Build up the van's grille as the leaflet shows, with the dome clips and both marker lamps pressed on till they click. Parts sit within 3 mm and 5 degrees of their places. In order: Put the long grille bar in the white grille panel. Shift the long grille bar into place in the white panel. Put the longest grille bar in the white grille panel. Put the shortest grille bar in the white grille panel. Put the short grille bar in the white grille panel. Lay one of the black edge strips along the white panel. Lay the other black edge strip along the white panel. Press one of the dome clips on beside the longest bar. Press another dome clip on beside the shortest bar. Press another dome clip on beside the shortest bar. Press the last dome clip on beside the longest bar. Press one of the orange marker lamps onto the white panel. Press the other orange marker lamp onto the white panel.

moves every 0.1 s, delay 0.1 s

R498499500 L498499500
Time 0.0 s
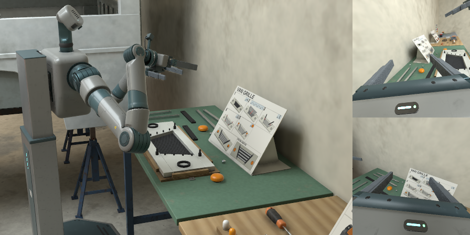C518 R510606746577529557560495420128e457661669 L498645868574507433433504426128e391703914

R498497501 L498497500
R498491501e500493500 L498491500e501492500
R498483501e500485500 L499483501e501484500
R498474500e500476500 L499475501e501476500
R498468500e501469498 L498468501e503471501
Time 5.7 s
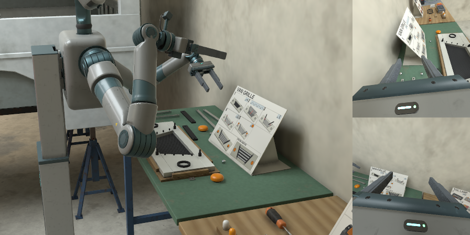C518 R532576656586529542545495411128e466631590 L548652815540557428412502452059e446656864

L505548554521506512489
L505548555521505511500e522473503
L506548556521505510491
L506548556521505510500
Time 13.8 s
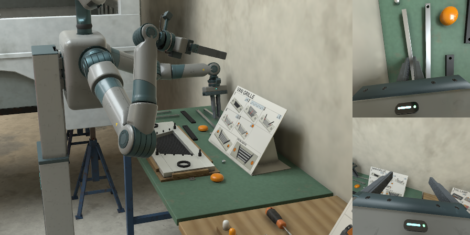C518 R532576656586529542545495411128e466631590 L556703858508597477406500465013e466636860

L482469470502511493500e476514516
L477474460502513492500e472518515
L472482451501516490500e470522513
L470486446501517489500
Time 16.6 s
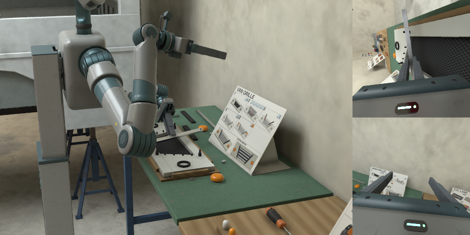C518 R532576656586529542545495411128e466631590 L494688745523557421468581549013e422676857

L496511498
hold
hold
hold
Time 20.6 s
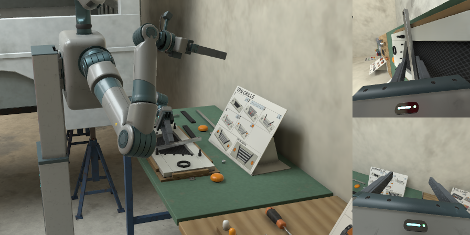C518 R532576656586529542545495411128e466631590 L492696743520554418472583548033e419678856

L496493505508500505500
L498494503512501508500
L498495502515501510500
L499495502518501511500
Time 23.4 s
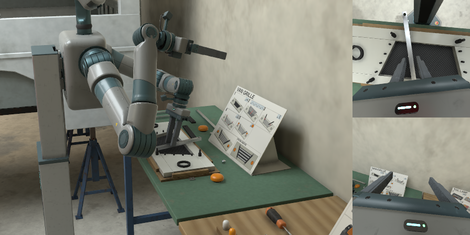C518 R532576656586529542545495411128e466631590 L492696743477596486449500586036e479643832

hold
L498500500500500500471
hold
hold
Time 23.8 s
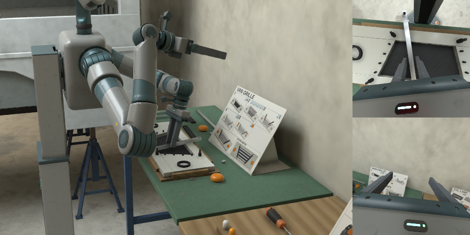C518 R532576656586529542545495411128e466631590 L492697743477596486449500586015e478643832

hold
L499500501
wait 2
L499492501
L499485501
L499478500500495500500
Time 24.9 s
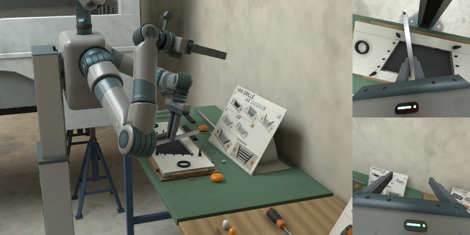C518 R532576656586529542545495411128e466631590 L492689743479596483437500578015e479641833

L501481503500476500500
L500483505500476501500
L500484506500476501500
L500487509500477500500
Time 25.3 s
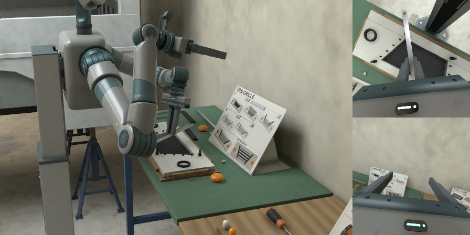C518 R532576656586529542545495411128e466631590 L493683744484596478418500558015e478640837

L500490512500477500500
L501494514500477500500
L501497516500476500500
L500501516500476500500
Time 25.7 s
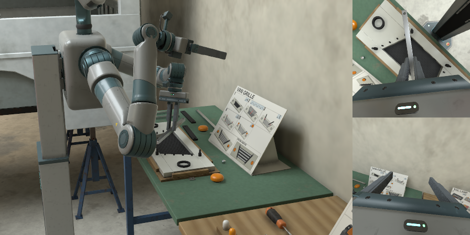C518 R532576656586529542545495411128e466631590 L493680747490596475407500537015e476640842

L500504515500476500500
L500508513500477500500e483516512
L501511511500477500500e483517509
L501515508500476500500
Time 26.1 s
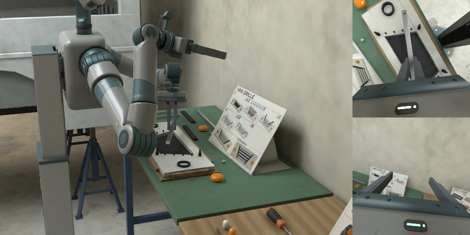C518 R532576656586529542545495411128e466631590 L494682752498596472400500507015e471643847

L501517505500476499500
L500518503500478499500
L500517502500481499500
L500518501500487500500
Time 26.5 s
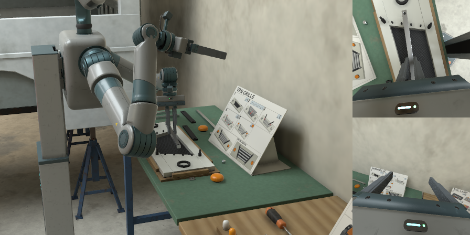C518 R532576656586529542545495411128e466631590 L494688754506596473402500480015e465649849

L499517501
L499512501
hold
L499501500
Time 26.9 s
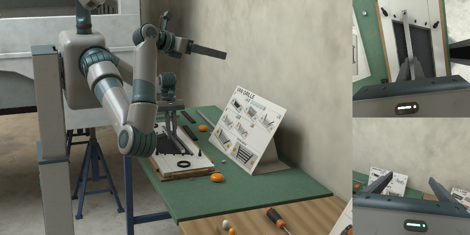C518 R532576656586529542545495411128e466631590 L495693754508596474404500471015e462654848

hold
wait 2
L499500501
L499503502
L499505502
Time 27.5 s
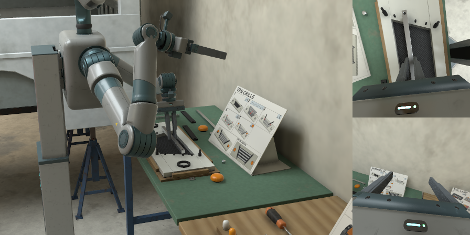C518 R532576656586529542545495411128e466631590 L495694754508596474404500472015e462654848

L499506501500499499500
L499506501
L498506501
L499505501500500500500
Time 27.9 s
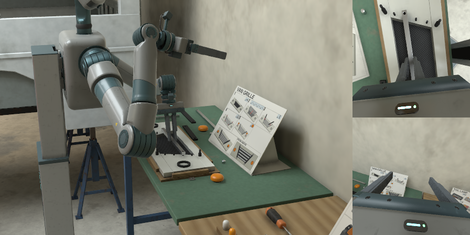C518 R532576656586529542545495411128e466631590 L495696754508596474404500471015e461655849

hold
hold
hold
hold
L498499500500500500510
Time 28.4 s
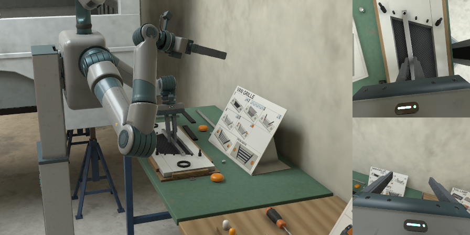C518 R532576656586529542545495411128e466631590 L495697754508596474404500471015e460655849

hold
hold
hold
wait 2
L499493501
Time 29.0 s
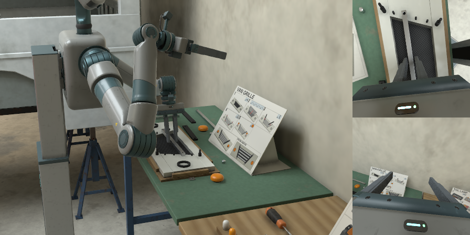C518 R532576656586529542545495411128e466631590 L495697754508596474404500471025e461655848

L500485503
L504477511
L509475522499500500503
L516480536499501500500
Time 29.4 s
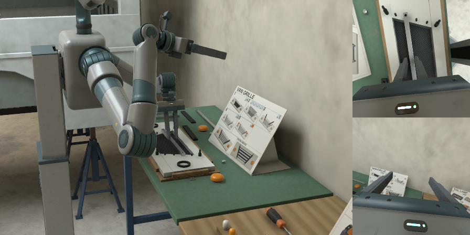C518 R532576656586529542545495411128e466631590 L495692756508596474404500471026e462653849

L520487547
L524494555499501499500
L526497559499501499503
L528499562
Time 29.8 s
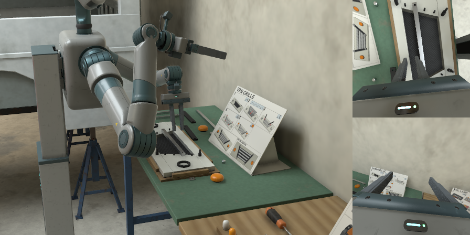C518 R532576656586529542545495411128e466631590 L503688771508596473404500472031e458647859

L528500563499501499500
L528502563
L528503563498501499503
L528503563
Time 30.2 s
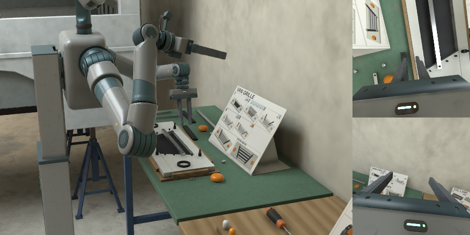C518 R532576656586529542545495411128e466631590 L513689792508595471404500473034e451642871

L528503563
L528503563499501499500
L528504563499501499504
L528504563
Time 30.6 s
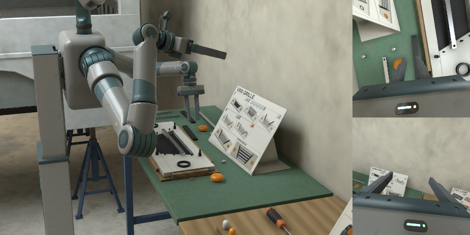C518 R532576656586529542545495411128e466631590 L523690812508595469403500474038e446637877

L528503563499500499500
L527503563499500499500
L527503563499501499500
L526503560
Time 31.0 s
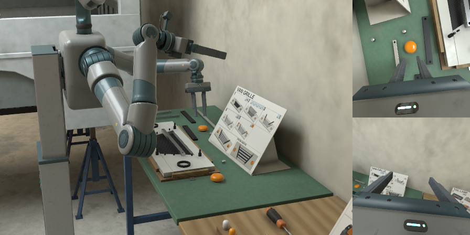C518 R532576656586529542545495411128e466631590 L533692833508594467403500475038e445634879

L524503554
L519502542500500499500
L513501530
L506500517
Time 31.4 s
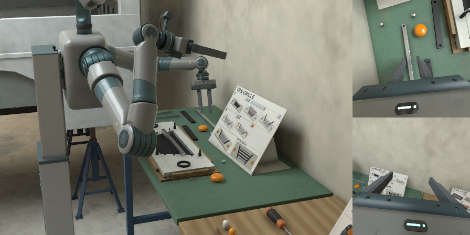C518 R532576656586529542545495411128e466631590 L541693850508594466403500476038e449631878

hold
hold
hold
hold
L500505498
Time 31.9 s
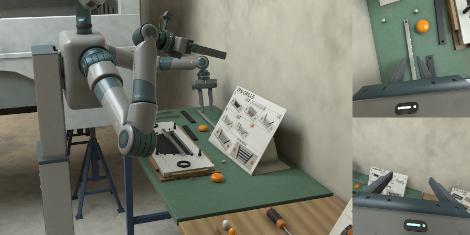C518 R532576656586529542545495411128e466631590 L542693853509594467403500476038e451630877

L501512496
L501522495500499500500
L500529497
L499528499
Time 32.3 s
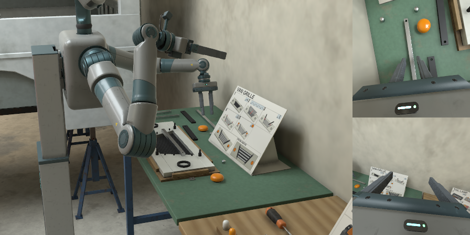C518 R532576656586529542545495411128e466631590 L543698852509594467403500475038e451631876

L499522500
L499512500
hold
hold
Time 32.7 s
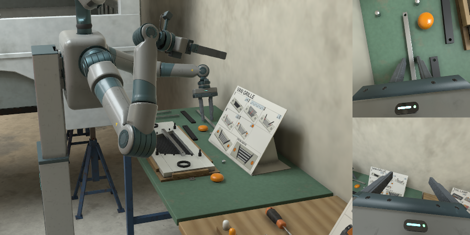C518 R532576656586529542545495411128e466631590 L543705852509594467403500475038e451635874

L498499501500500500469
hold
hold
L499499500
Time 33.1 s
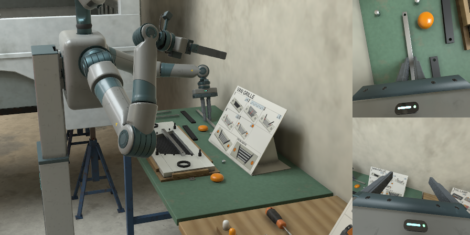C518 R532576656586529542545495411128e466631590 L542705852509594467403500475015e451635874

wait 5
L499499499
hold
hold
hold
L499491501
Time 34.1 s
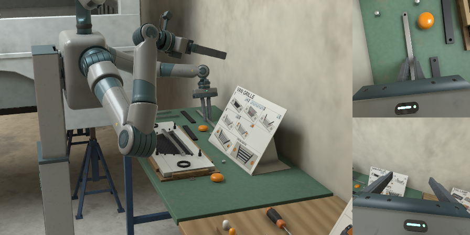C518 R532576656586529542545495411128e466631590 L543705852509594467403500475015e451635874

L498482500
L498467498
L496456493
L493451484
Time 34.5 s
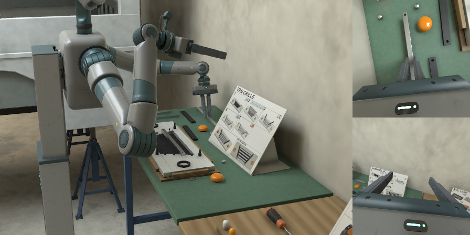C518 R532576656586529542545495411128e466631590 L542699851509594467403500475015e451633875

L488452475
L484458463
L481464454
L477472446499499501500
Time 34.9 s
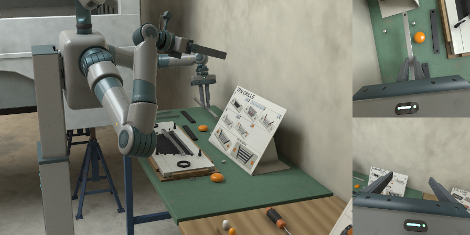C518 R532576656586529542545495411128e466631590 L540685844509594467403501475015e449628879

L476478440e501506497
L474485436
L473490434
L473494433499500500500
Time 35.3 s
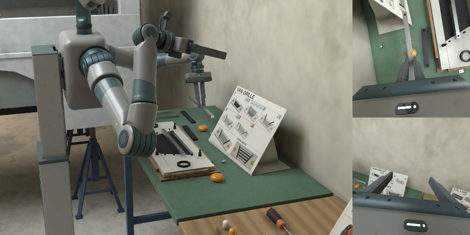C518 R532576656586529542545495411128e466631590 L531677823509594468404500474015e448629879

L473496433499499500500
L473498434
L473499434
L473501434
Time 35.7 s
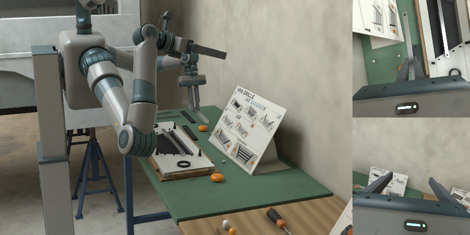C518 R532576656586529542545495411128e466631590 L522676800510594467404501472015e451632875

L472502434
L473503434500500500500
L473503436500499500500
L476505441
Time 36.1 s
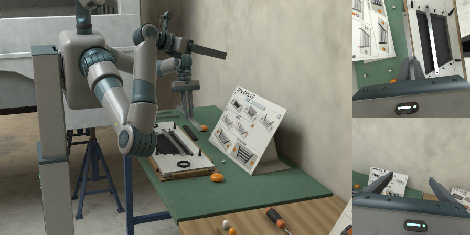C518 R532576656586529542545495411128e466631590 L514677778510594468404500472015e458637867

L478506447
L480511452
L482516458
L486526470
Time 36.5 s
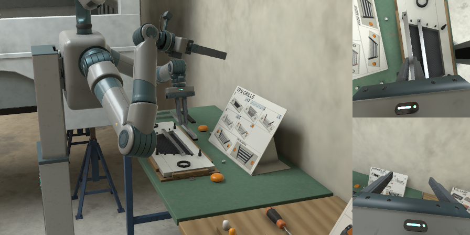C518 R532576656586529542545495411128e466631590 L507680760510594468404500471015e465642856

L492534484
L496533494
L498526499
L498515501
